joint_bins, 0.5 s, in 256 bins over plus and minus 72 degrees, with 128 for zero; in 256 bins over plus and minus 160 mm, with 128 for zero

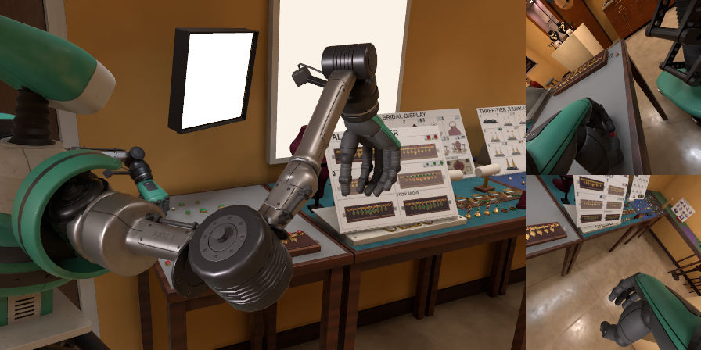R joints 126 85 -78 100 -88 102 -166, 419 -442 338, -19 0 -98, 98 0 -19, 36, tips 15 21 124, 21 72 125, 4 72 125, -12 73 122, -27 75 109. L joints 65 67 -67 81 121 -75 -89, 478 325 -3, 0 -6 -100, 2 100 -6, 2, tips 17 -33 106, 18 -57 108, 7 -44 74, -10 -40 66, -21 -39 59. Torso joints 220. Base. Camera -219 -862 600, 67 67 -31, 71 -70 2

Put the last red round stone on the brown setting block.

128 128 128 128 128 128 128 96 128 128 128 128 128 128 128 128 128 128 128 128 128 128 128 130 130 130 134 127 127 134 0 128 127 128 129 129 128 128 128 125 128 128 124 128 127 124 128 128 128 128
